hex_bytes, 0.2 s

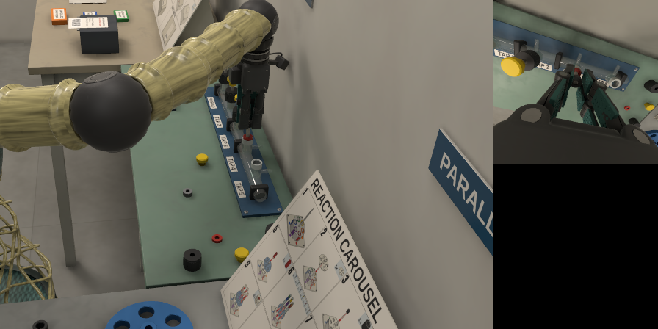R 54 750 1240, 0 100 0, 21 0 -98, 17. Camera 881, 4 58 82, 100 -7 0

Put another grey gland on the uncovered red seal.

8008028B8800800800E4F
